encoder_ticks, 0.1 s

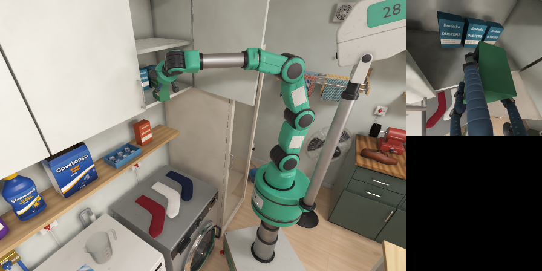R joints 3 -5 21 74 -58 70 19, 725 -269 1750, 29 -81 -50, -32 -58 75, 84. Torso joints 286. Camera 719 856 2085, -19 -83 -52, -98 22 0
2079,1995,2288,2891,1390,2848,2259,84,286

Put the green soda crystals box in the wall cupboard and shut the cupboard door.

2125,2022,2283,2868,1396,2808,2232,75,286
